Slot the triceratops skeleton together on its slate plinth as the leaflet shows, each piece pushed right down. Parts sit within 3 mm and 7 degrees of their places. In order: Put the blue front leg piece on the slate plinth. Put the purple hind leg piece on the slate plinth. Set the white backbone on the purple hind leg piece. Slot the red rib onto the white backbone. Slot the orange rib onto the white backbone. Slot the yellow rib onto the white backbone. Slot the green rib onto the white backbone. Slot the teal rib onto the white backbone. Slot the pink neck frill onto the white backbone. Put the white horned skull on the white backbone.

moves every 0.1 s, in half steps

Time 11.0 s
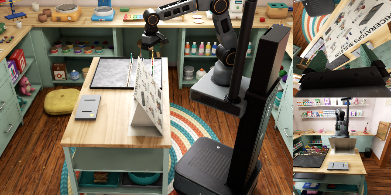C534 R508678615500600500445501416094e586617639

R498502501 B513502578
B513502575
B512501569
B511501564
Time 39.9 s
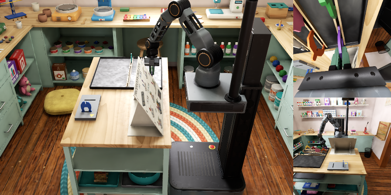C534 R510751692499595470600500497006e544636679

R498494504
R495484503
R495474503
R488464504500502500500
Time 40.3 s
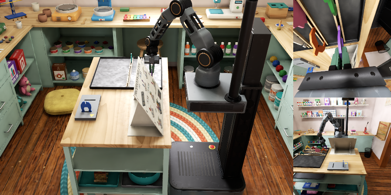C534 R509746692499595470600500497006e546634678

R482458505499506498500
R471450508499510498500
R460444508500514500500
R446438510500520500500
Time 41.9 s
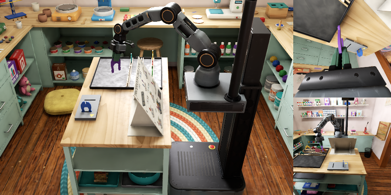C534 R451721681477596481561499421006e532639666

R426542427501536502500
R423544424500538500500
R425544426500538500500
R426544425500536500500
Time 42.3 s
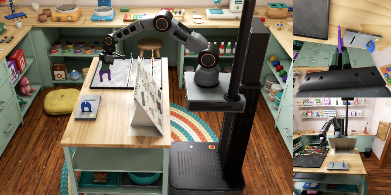C534 R435730665473596489537500407006e523647658

R428544428501536502500
R433542434501534502500
R436542439498532501500
R444538451498526501500
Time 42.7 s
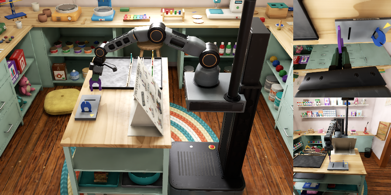C534 R422738651471596496514500401006e514660650

R452538458500522500500
R460534470500518500500
R466528479500514500500
R474522491500508500500
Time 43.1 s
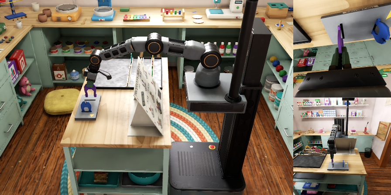C534 R416744644471596500502501400006e509674645

R479520498498504501500
R486514500
R488508501500500500500
hold
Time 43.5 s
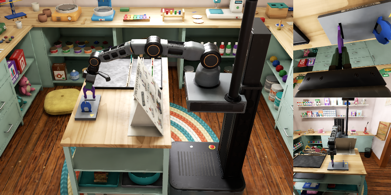C534 R414746644470595500501500400006e509678645

R491506501
hold
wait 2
R491506501
R490508500
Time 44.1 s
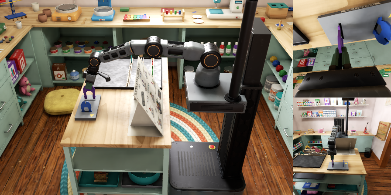C534 R414746643470595500501500400006e509679645

R489510498
R490510500
hold
hold
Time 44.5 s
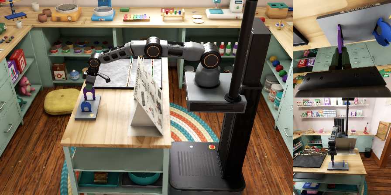C534 R414747643470595500501500400006e508680645

hold
hold
R488504501
R488506501
R490512500
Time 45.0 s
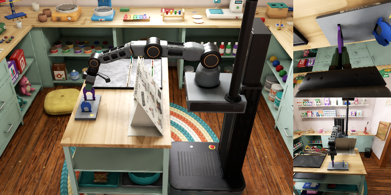C534 R414747643470595500501500400006e508680644

R491514501
R489518502
R489520502
R489520502
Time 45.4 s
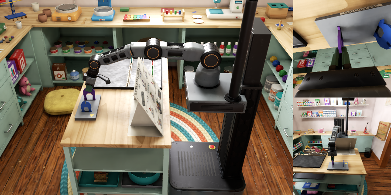C534 R414750643470596500501500400006e508682644

R489514502
R489510502
hold
R489510502
hold
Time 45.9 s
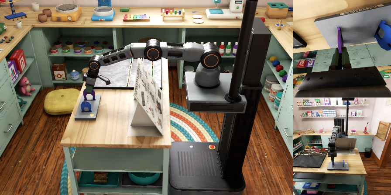C534 R414751643470596500501500400006e508683644

hold
R489508502500500500510
R489504502500500500507
hold
hold
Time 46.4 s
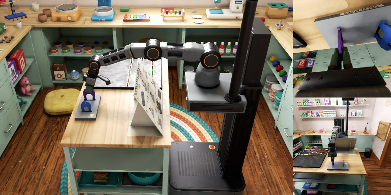C534 R414751643470596500501500400013e508683644

hold
hold
hold
hold
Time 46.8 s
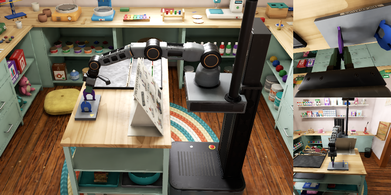C534 R414751643470595500501500400013e508683644

hold
R491504501
hold
hold
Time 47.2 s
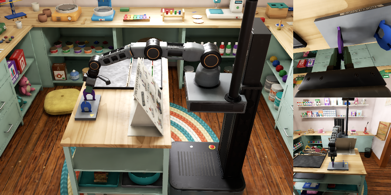C534 R414751642470595500501500400013e508682644

hold
R489500502
R489494502
R491486501
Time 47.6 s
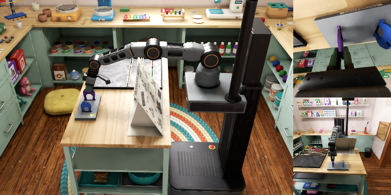C534 R414749642470595500501500400013e508682644

R492480503
R495474506501498497500
R498472511501496497518
R504472517499492496500
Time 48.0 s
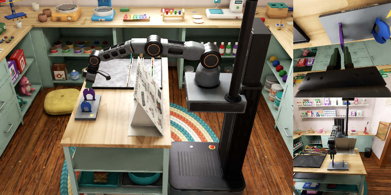C534 R415743644471596500503501400013e509677645

R510474522498486494500
R516478530500482493500
R521482537502478492500
R525490543502474489500
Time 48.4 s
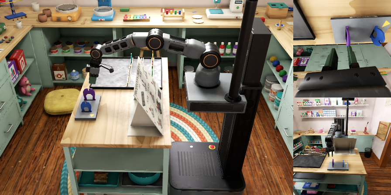C534 R421738650477597496518500402031e511670648

R531500549503470486500
R536508555503468486500
R538510559505466487500
R538512559505464487500
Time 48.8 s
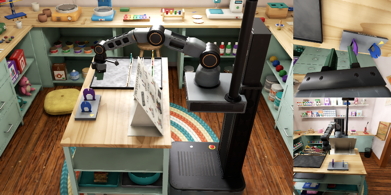C534 R430738661487599494541500409031e513665654

R539512560507464485500
R540514562508464487500
R539514560508464487500
R540512562509464489500
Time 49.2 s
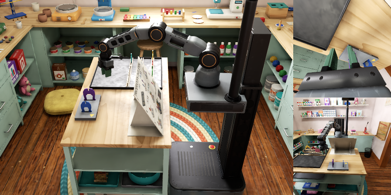C534 R440740674498600498564500423031e515663659

R539512560509466489500
R540512562512464489500
R540510562512464489500
R539510560510466490500
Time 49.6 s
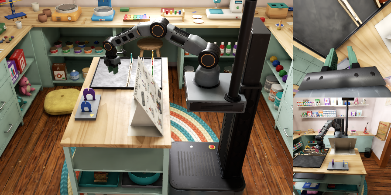C534 R449742687505600506582500443031e518659663

R540510562512466492500
R540512562514464493500
R541510559514464493500
R540510558514466495500
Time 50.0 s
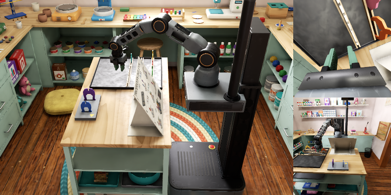C534 R459744700507598516594499467031e521654667

R539510556512468496500
R536514548512470496500
R531514542512474496500
R527512532511478498500
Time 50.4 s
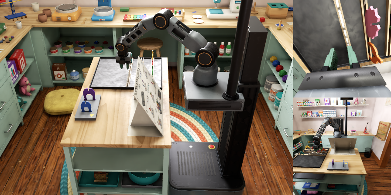C534 R466747710504597525599499488031e525649669

R523510526507482500500
R516512520506488501500
R510514518504492499500
R502514513
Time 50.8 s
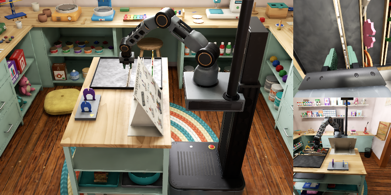C534 R469748714502596529600500496031e527648671

R500514510502498499500
hold
hold
hold
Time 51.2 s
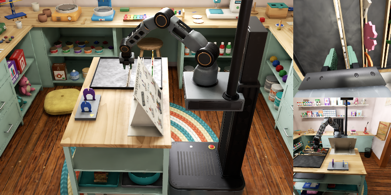C534 R469750715502595530600499497031e527648671

hold
R500504500
R500508500
R502514499
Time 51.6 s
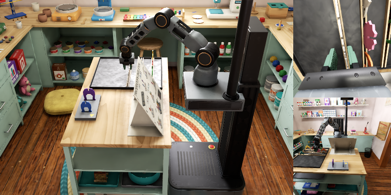C534 R469751714502595530600499497031e527648671

R503516498498500501500
R503516498
R503516498
R502514499
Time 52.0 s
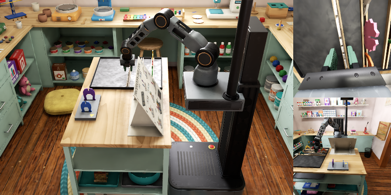C534 R470753714501596529600500497031e526649672

R500510500
hold
hold
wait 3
R503502501
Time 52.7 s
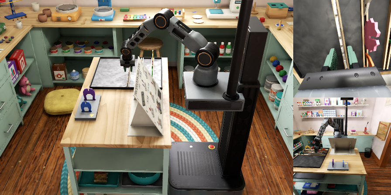C534 R470754714501596529600500497031e526650672

hold
hold
R500504500499498498500
hold
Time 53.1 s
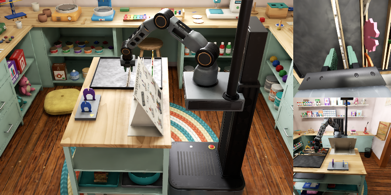C534 R471754714501596529600499498031e526650672

hold
R498506501
R498510501
R498516501
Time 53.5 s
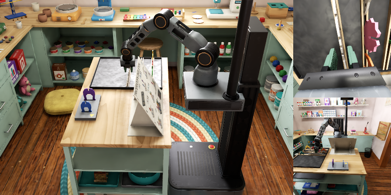C534 R470755714502596529600499498031e526650672

R498520501
R498526501
R498530501
R500528500498500501500
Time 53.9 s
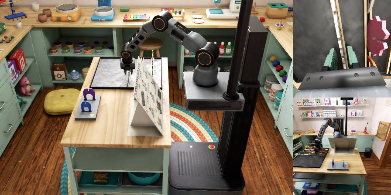C534 R470760714501596529600499498031e524653673

R500524500498500501493
R500518500
R498512501500500500493
hold
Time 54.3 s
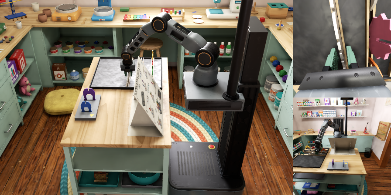C534 R470763714501596528600499498024e523655673

R500504500500500500493
R500502500500500500493
R500502500500500500493
R498502501500500500493
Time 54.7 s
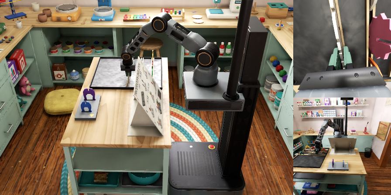C534 R470763714501596528600499498009e523655673

R498504501500500500495
R500504500500500500497
R500504500500500500497
hold
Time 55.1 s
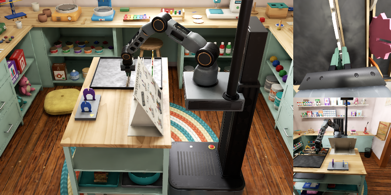C534 R470763714501596529600500498006e523655673

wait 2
R500500500
R500494500
R502484499500502500500
R503474498500506500500
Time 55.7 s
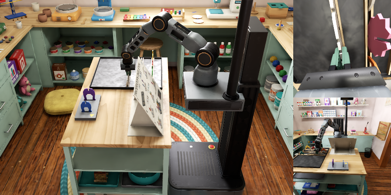C534 R470761713501596529600500497006e524654673

R505460494500510500500
R509448492500516500500
R508434487500518500500
R511422485499522498500
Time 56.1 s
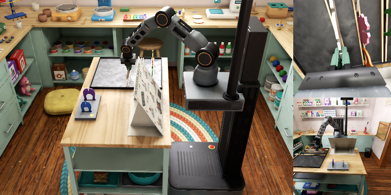C534 R472748711504596528599500485006e528646670

R514412481499528498500
R516404477499532498500
R517404476500534500500
R519406475500536500500
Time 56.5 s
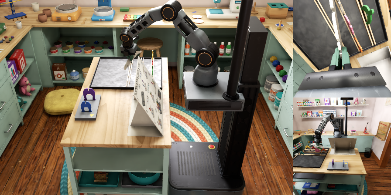C534 R476727706511596527593500462006e535635665

R520414472499538498500
R520422469499538498500
R520432469499538498500
R521442471499538498500
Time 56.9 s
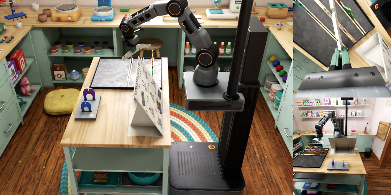C534 R481710699518596522579500438006e542628660

R521450471500538500500
R520458469500538500500
R520466469499538498500
R518470470497538499500
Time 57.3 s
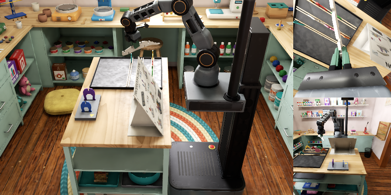C534 R486700691523596517558500419006e547624657

R518470473497540499500
R516472474499540498500
R513474477499538498500
R511474478499538498500
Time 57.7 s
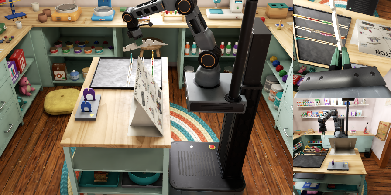C534 R491693684527596509532500405006e550622656

R516474474497536499500
R518472470499534498500
R515474473500528500500
R511480478500524500500
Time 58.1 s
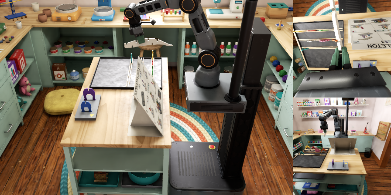C534 R495687677528596503509500400006e555620653

R507486485499520498500
R503490491499516498500
R502492492500510500500
R501494494500506500500
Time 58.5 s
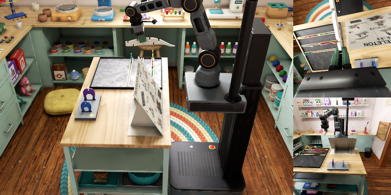C534 R497684675528596500499500400006e557618652

hold
hold
hold
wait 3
R493502505
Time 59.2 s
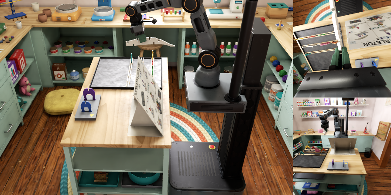C534 R497684675529596500498500400006e558618652

hold
hold
hold
hold
B497500505
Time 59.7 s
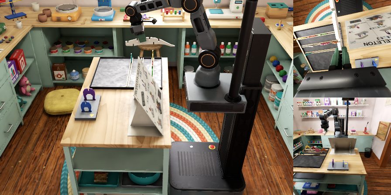C534 R497684675529596500498500400006e557619652

B492500515
B485500528
R499500498 B478499540
B473499550
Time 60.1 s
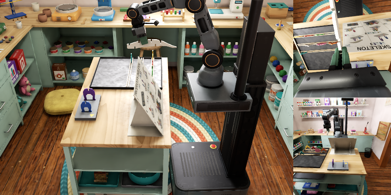C534 R500685666529596502507500400006e563618649

R504498492 B468498557
B464498564
B460497571
R502498492 B458497576
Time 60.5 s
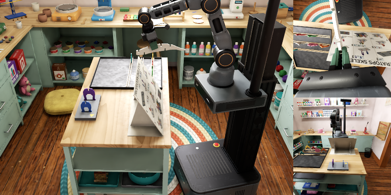C534 R516684646527596508527500404006e580617642

B456497580
B457497579
B458497576
B459497574
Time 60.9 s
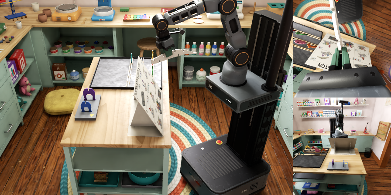C534 R534684626525596514549500413006e597618637

B461497569
B464497563
B468498553
B474498542
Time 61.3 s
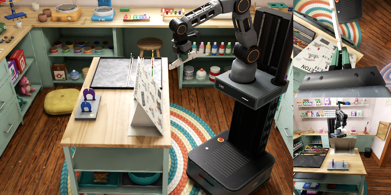C534 R553684616522596518564500423006e613618638

B480499532
R494502502 B488499522
R494504502 B494499511
R493504500499502498500
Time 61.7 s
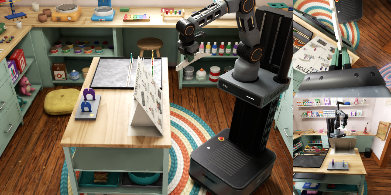C534 R559684614521596519568500426006e620618639

hold
R497502499500500500500
hold
hold
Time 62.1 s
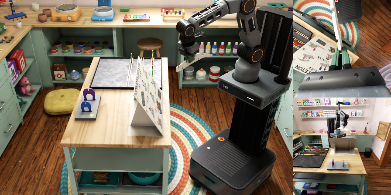C534 R559684612521596520567500426006e620618640

hold
hold
hold
hold
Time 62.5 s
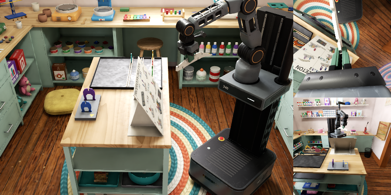C534 R559684614521596519567500426006e621617641

R496502501 B500500500
B503500503
B509500511
B517500523
